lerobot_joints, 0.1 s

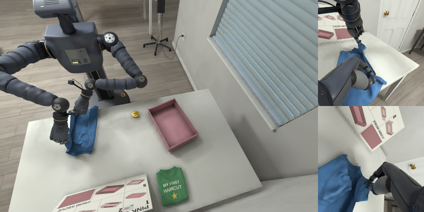R joints 112 16 -121 88 68 -73 76, 632 -106 871, 1 -33 -95, 100 -6 3, 0, tips 18 38 125, 17 52 126, 6 45 63, -10 43 56, -22 42 51. L joints 63 30 -80 126 28 -62 103, 433 -88 838, -6 -64 -77, -99 16 -6, 0, tips 15 -39 123, 17 -55 125, 6 -45 64, -10 -43 56, -22 -42 51. Torso joints 557. Base. Camera 1004 294 1677, -50 17 -85, 24 97 5
{"right_j1.pos": 111.6, "right_j2.pos": 15.7, "right_j3.pos": -120.7, "right_j4.pos": 88.3, "right_j5.pos": 68.2, "right_j6.pos": -72.6, "right_j7.pos": 75.6, "right_grip.pos": 0, "right_thumb_x.pos": 17.7, "right_thumb_y.pos": 38.1, "right_thumb_z.pos": 124.8, "right_index_x.pos": 16.8, "right_index_y.pos": 51.9, "right_index_z.pos": 125.7, "right_middle_x.pos": 6.2, "right_middle_y.pos": 45.0, "right_middle_z.pos": 62.7, "right_ring_x.pos": -10.5, "right_ring_y.pos": 43.0, "right_ring_z.pos": 55.7, "right_little_x.pos": -22.0, "right_little_y.pos": 41.5, "right_little_z.pos": 51.0, "left_j1.pos": 62.7, "left_j2.pos": 29.6, "left_j3.pos": -80.0, "left_j4.pos": 125.7, "left_j5.pos": 28.1, "left_j6.pos": -61.9, "left_j7.pos": 102.6, "left_grip.pos": 0, "left_thumb_x.pos": 15.3, "left_thumb_y.pos": -39.2, "left_thumb_z.pos": 123.3, "left_index_x.pos": 16.6, "left_index_y.pos": -54.6, "left_index_z.pos": 124.6, "left_middle_x.pos": 6.2, "left_middle_y.pos": -44.7, "left_middle_z.pos": 63.8, "left_ring_x.pos": -10.1, "left_ring_y.pos": -43.1, "left_ring_z.pos": 56.1, "left_little_x.pos": -21.9, "left_little_y.pos": -41.7, "left_little_z.pos": 51.2, "t1.pos": 557.4, "forward.pos": 0.0, "left.pos": 0.0, "turn_left.pos": 0.0}

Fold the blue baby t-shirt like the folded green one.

{"right_j1.pos": 108.3, "right_j2.pos": 9.3, "right_j3.pos": -119.7, "right_j4.pos": 83.0, "right_j5.pos": 66.3, "right_j6.pos": -79.2, "right_j7.pos": 73.1, "right_grip.pos": 0, "right_thumb_x.pos": 16.8, "right_thumb_y.pos": 57.3, "right_thumb_z.pos": 117.2, "right_index_x.pos": 19.7, "right_index_y.pos": 33.1, "right_index_z.pos": 117.8, "right_middle_x.pos": 6.2, "right_middle_y.pos": 44.8, "right_middle_z.pos": 63.3, "right_ring_x.pos": -10.2, "right_ring_y.pos": 42.7, "right_ring_z.pos": 55.7, "right_little_x.pos": -21.5, "right_little_y.pos": 41.5, "right_little_z.pos": 50.9, "left_j1.pos": 58.5, "left_j2.pos": 34.7, "left_j3.pos": -78.6, "left_j4.pos": 125.4, "left_j5.pos": 27.3, "left_j6.pos": -50.6, "left_j7.pos": 102.1, "left_grip.pos": 0, "left_thumb_x.pos": 15.9, "left_thumb_y.pos": -43.4, "left_thumb_z.pos": 122.1, "left_index_x.pos": 17.4, "left_index_y.pos": -49.9, "left_index_z.pos": 122.9, "left_middle_x.pos": 6.2, "left_middle_y.pos": -44.7, "left_middle_z.pos": 64.0, "left_ring_x.pos": -10.7, "left_ring_y.pos": -42.7, "left_ring_z.pos": 55.8, "left_little_x.pos": -21.5, "left_little_y.pos": -41.7, "left_little_z.pos": 51.2, "t1.pos": 557.8, "forward.pos": -0.1, "left.pos": 0.0, "turn_left.pos": 0.0}
